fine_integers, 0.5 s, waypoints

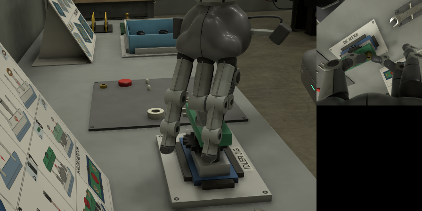R 369 363 972, 0 0 -100, 35 94 0, 10, tips 0 -19 158, 30 99 174, 0 14 160, -30 100 174. Camera 372 994 1231, 12 -93 -35, -99 -12 -2
36915,36291,97209,-5518,-30920,22,1018,0,-1907,15825,3034,9920,17440,0,1440,16034,-3034,9981,17438

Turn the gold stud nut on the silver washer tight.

36991,36133,97135,-19879,-24316,47,0,0,-1378,15549,3034,9427,17673,0,346,15442,-3034,9775,17563
